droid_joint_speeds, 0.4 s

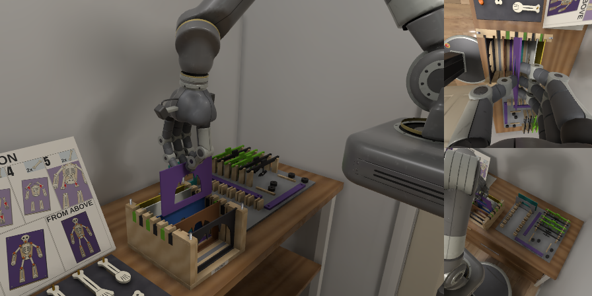R joints -6 30 38 117 -47 45 47, 461 294 245, 11 1 -99, 98 15 11, 0, tips 0 -12 175, 30 9 178, 0 9 178, -30 9 178. Torso joints 884. Base. Camera -159 740 559, 70 -62 -35, -65 -76 4

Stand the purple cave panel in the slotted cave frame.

[-0.07, -0.06, -0.05, 0.12, -0.05, -0.15, 0.21, 1.00, 0.000, 0.000, 0.000, 0.000, 0.000, 0.000, 0.000, 0.000, 0.000, 0.000, 0.000, 0.000, 0.000, 0.000, 0.000, 0.000]
